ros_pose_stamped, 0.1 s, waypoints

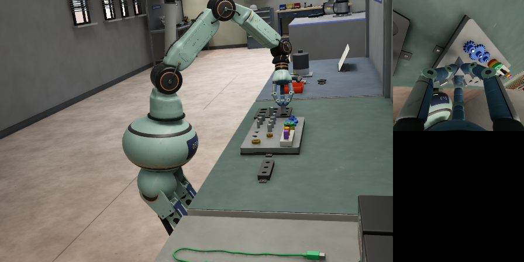R 445 184 78, 2 -42 -91, 10 -90 42, 9, tips 0 -11 146, 12 7 146, -10 6 146. Base. Camera 627 -1763 572, -28 92 -29, 96 26 -11
pose: {position: {x: 0.4451, y: 0.1839, z: 0.0784}, orientation: {x: 0.975, y: 0.051, z: -0.002, w: 0.216}}
gripper: {position: 0.0085}
thumb: {thumb_x: 0.0000, thumb_y: -0.0107, thumb_z: 0.1462}
index: {index_x: 0.0122, index_y: 0.0074, index_z: 0.1457}
middle: {middle_x: -0.0102, middle_y: 0.0061, middle_z: 0.1459}
base: {forward: 0.0000, left: 0.0000, turn_left: 0.000}

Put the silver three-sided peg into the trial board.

pose: {position: {x: 0.4446, y: 0.1829, z: 0.0818}, orientation: {x: 0.983, y: 0.059, z: -0.005, w: 0.175}}
gripper: {position: 0.0000}
thumb: {thumb_x: 0.0000, thumb_y: 0.0021, thumb_z: 0.1392}
index: {index_x: -0.0026, index_y: -0.0012, index_z: 0.1366}
middle: {middle_x: 0.0045, middle_y: -0.0028, middle_z: 0.1371}
base: {forward: -0.0002, left: 0.0003, turn_left: 0.000}
